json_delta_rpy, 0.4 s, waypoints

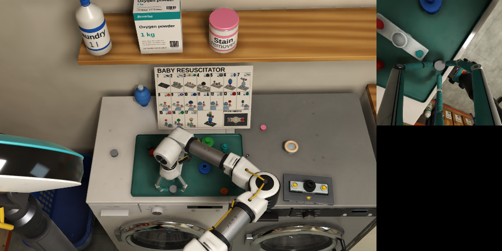R 471 -145 42, 0 0 -100, -100 0 0, 40, tips 0 -27 199, 23 13 199, -23 13 199. Base. Camera -200 -289 1564, 54 5 -84, 3 -100 -4

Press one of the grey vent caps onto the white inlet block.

{"arm": {"position": {"x": 0.1, "y": -2.0, "z": -4.0}, "rotation": {"roll": -0.3, "pitch": 0.2, "yaw": -0.5}, "grip": 0.22, "thumb": {"thumb_x": 0.0, "thumb_y": 0.9, "thumb_z": -0.1}, "index": {"index_x": 0.1, "index_y": -0.7, "index_z": -0.1}, "middle": {"middle_x": -0.1, "middle_y": 0.0, "middle_z": -0.1}}, "base": {"forward": -0.5, "left": -0.1, "turn_left": 0.0}}
